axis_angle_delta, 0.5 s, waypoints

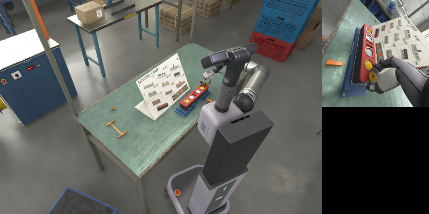R 487 -262 896, 0 -1 -100, 24 97 -1, 30, tips 13 17 104, 20 60 105, 5 60 105, -8 34 55. Base. Camera -434 549 1915, 61 -30 -74, -42 -91 1

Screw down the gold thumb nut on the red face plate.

position: 0.1 0.2 0.0; rotation: 0.01 0.00 1.00 38.9; gripper: 0.7; thumb: 0.0 0.5 0.0; index: 0.0 -0.9 0.0; middle: 0.0 -0.8 0.0; ring: 0.0 0.0 0.0
base: 0.0 0.0 0.0
